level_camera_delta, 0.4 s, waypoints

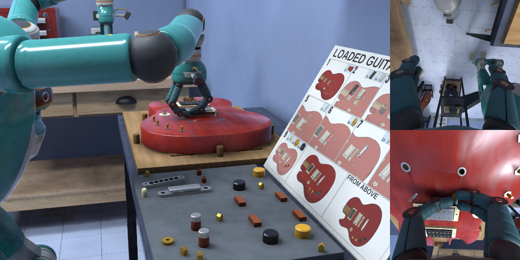R -17 301 1128, -2 100 9, -94 1 -34, 3, tips 0 -11 129, 12 9 130, -12 11 131. L -297 183 1549, 1 100 0, 22 0 -98, 126, tips 0 75 145, 12 -74 147, -12 -74 147. Base. Camera 1209, 0 29 96, 100 0 0

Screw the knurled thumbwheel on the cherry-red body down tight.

R501505496498611510502t500499501i500502501m500499500 L501500500 B500500500
